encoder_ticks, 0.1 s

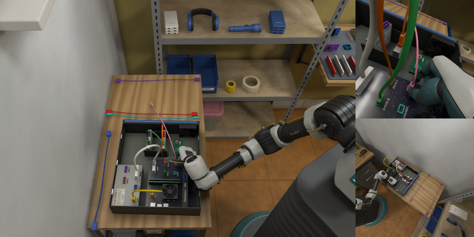R joints -2 26 85 -15 -93 132, 321 -535 40, 24 -22 -95, -60 -80 3, 0, tips 15 38 124, 16 58 126, 7 45 63, -10 43 56, -22 42 51. Torso joints 446. Base. Camera 665 -10 1215, -33 -50 -81, -83 55 0
2023,2347,3011,1879,987,3553,0,15,38,124,16,58,126,7,45,63,-10,43,56,-22,42,51,446,0,0,2048

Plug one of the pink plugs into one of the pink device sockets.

2023,2344,3001,1887,992,3551,0,20,74,104,24,20,103,7,45,62,-10,43,56,-22,42,51,445,0,0,2048
